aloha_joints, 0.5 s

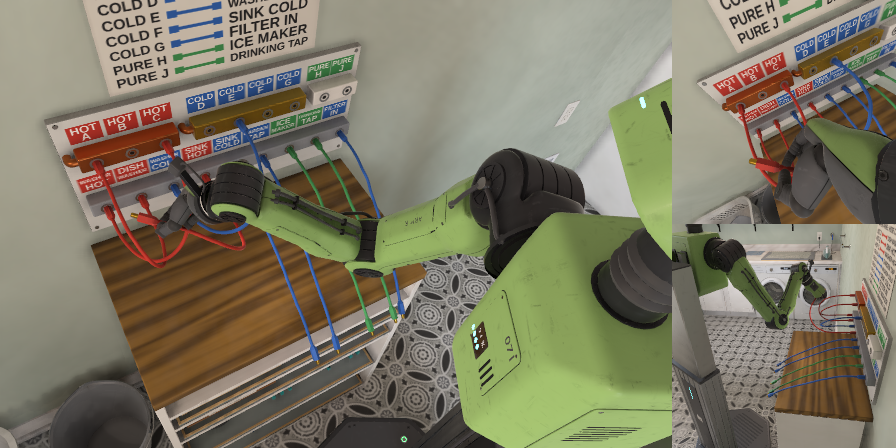R joints 18 20 117 -103 116, 557 -296 1171, 68 27 -68, -6 -90 -43, 0, tips 17 37 106, 19 53 107, 6 45 63, -10 43 56. Torso joints 920. Base. Camera 364 212 1904, -12 -59 -80, -99 2 13
[0.308, 0.343, 2.040, -1.794, 2.016, 0.00, 0.017, 0.037, 0.106, 0.019, 0.053, 0.107, 0.006, 0.045, 0.063, -0.010, 0.043, 0.056, 0.920, 0.000, 0.000, 0.000]

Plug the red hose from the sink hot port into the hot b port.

[0.580, 0.358, 1.625, -1.927, 2.456, 0.00, 0.022, 0.061, 0.089, 0.025, 0.030, 0.089, 0.006, 0.044, 0.063, -0.010, 0.042, 0.056, 0.920, 0.000, 0.000, 0.000]
